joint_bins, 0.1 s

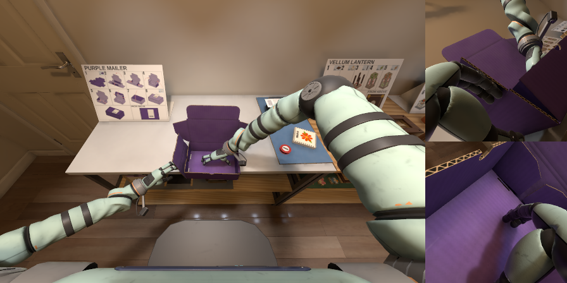R joints 98 22 -138 84 41 19 43, 426 -19 804, -2 0 -100, 2 100 0, 81, tips 13 -21 97, 17 100 97, 3 102 95. L joints 5 61 -50 111 32 28 -6, 359 166 859, 51 -58 -63, -41 48 -77, 48, tips 13 -9 105, 17 -68 105, 3 -71 105. Torso joints 290. Base. Head 0 49. Camera 105 1 1411, 60 0 -80, 0 -100 0

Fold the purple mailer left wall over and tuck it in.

128 128 128 128 128 128 128 255 128 128 128 128 128 128 128 128 128 158 140 107 130 122 120 151 156 128 128 128 128 128 128 128 128 128 128 128 128 128 128 128
